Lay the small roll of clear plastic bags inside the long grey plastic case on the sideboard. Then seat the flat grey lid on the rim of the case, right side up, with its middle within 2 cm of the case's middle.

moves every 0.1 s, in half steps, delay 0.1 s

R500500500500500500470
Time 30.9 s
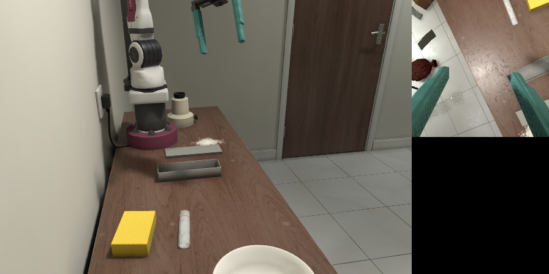C522 R508522428514590459412530537080

R498518489502498503500
R489546469504492507500
R480572451505488511500
R474590438504484514500
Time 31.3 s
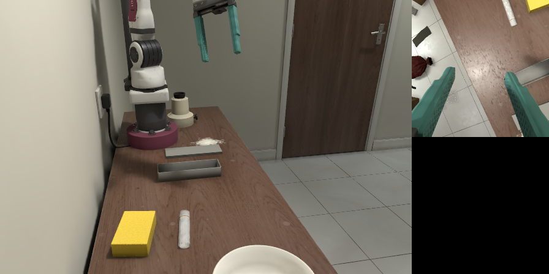C522 R507527425513591461410527535065

R470602429504480517500
R468604425503480515500
R467604428502480513500
R466604429499478513500
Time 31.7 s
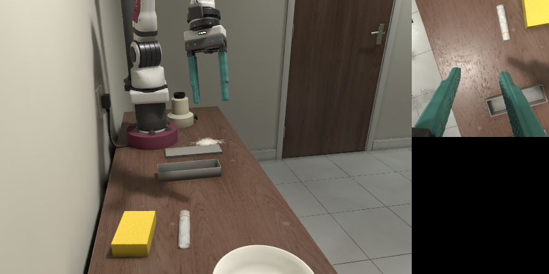C522 R501550409507594467404515522050

R464604430498478511500
R462604431498478511500
R465602435498478511500
R466596441498480511500
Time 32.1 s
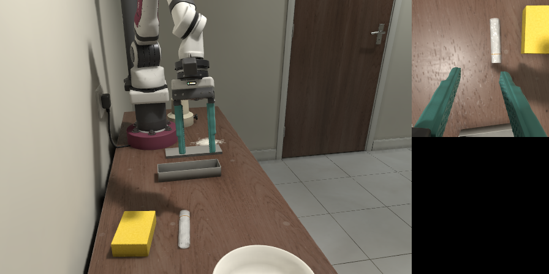C522 R493573394504595469400506506050

R470582450497482509500
R478566462497486507500
R486542475498492504500
R493518490
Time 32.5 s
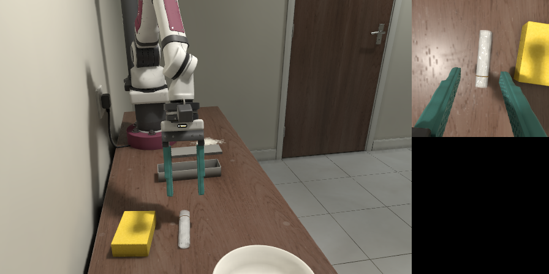C522 R488590385502595469400501494050

R498502497
hold
hold
hold
hold
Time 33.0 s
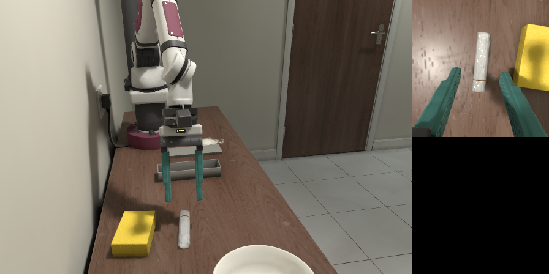C522 R487591384502595468400500494050

R499500498
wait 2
R499502503
R499518517
R498534530
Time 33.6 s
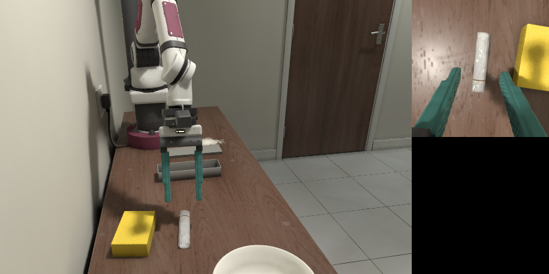C522 R487591384502595468400500494050

R497546528500502500500
R499552520
R500546512
R501532504
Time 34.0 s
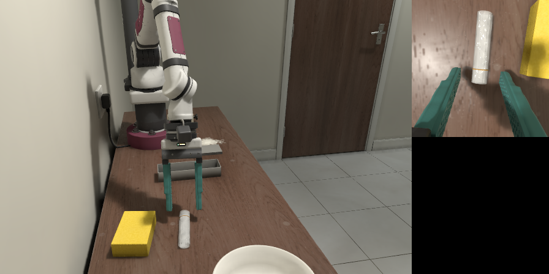C522 R487601389502595468400500495050

R499518503
hold
R500500500
hold
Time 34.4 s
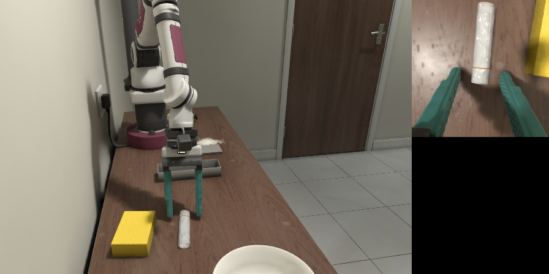C522 R487604390502595468400500495050

R500500500500500500467
R500500500
hold
hold
hold
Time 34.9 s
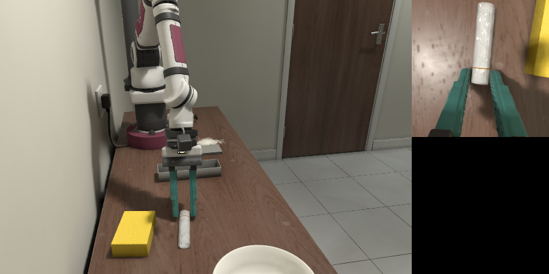C522 R487604390502595468400500495022

hold
R500500500500500500493
R500500500500500500504
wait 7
R507466510498514497500
R511434521496528491500
R512422537498540487500
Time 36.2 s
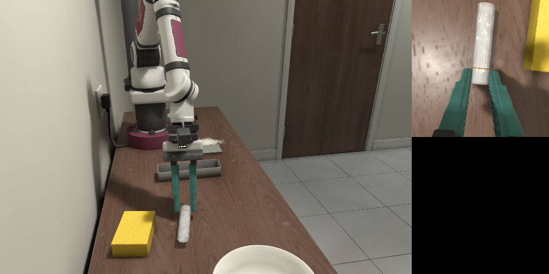C522 R488599391502594467400502501022

R511424550499550484500
R509438561503556483500
R505456566506558484500
R502470568510558486500
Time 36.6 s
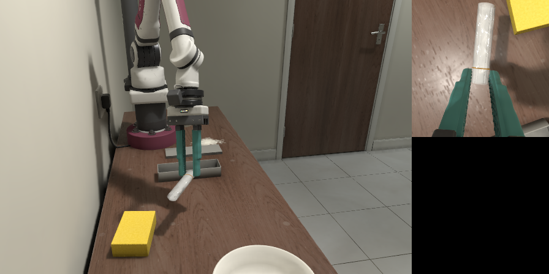C522 R489585402500594466408514537022

R499478572511556488500
R500486574512556490500
R500492574515558490500
R500498574517558494500
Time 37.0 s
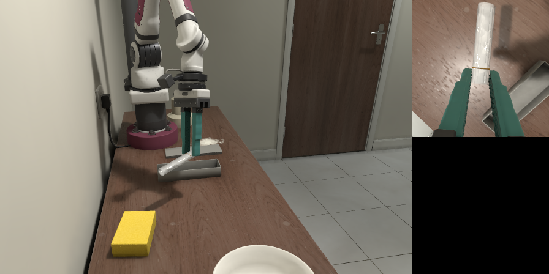C522 R489580417496596473433517572022

R500504574520556494500
R502512568521552496500
R504518562521546496500
R504520550519538497500
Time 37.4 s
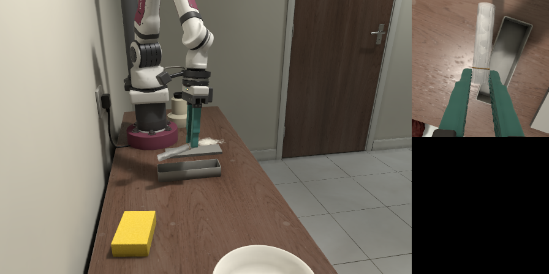C522 R490581430492599486462510592022

R504518538516530499500
R503512522510518501500
hold
R498500501
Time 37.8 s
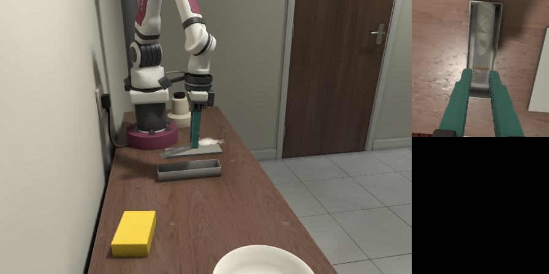C522 R490584438491600498483500599022

hold
hold
hold
R519516504
R537534505
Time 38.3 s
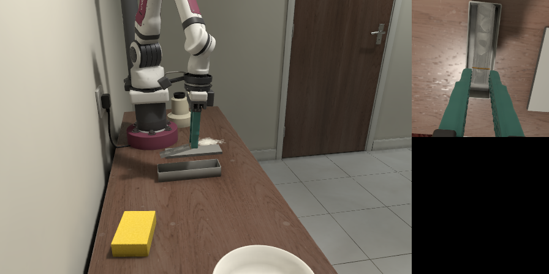C522 R490585438491600499484500599022

R531548504
R517554503
R506546501
R503532501499500498518
